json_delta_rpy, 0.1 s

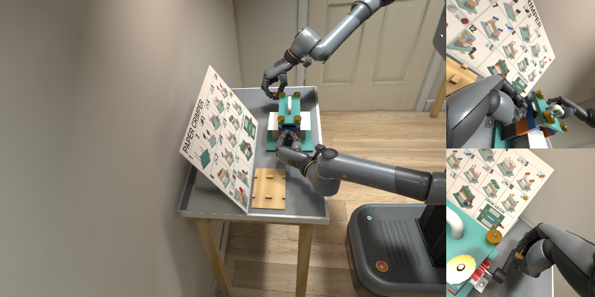R 566 -245 894, 4 8 -100, 100 3 4, 11, tips 15 35 123, 25 62 123, 6 62 124, -14 43 56. L 525 -20 887, -6 -100 0, -98 5 18, 0, tips 15 -41 123, 24 -52 125, 6 -50 124, -13 -41 61. Base. Camera 566 772 1609, 17 -70 -69, -99 -10 -14

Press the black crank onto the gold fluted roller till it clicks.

{"right": {"grip": 0.00}}
